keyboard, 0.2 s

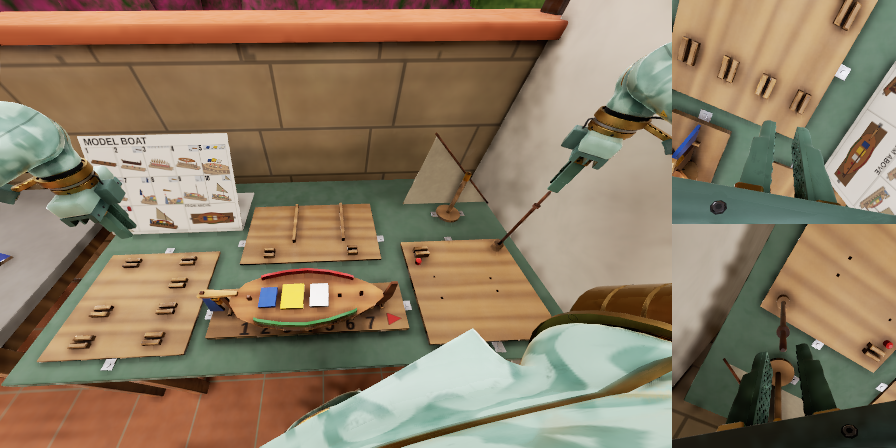R 496 316 400, -3 100 0, -67 -2 -74, 22. L -451 368 310, 0 100 0, -25 0 97, 16. Base. Head -24 49. Camera 568, 0 75 66, 100 0 0

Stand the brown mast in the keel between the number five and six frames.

R> f15 s1
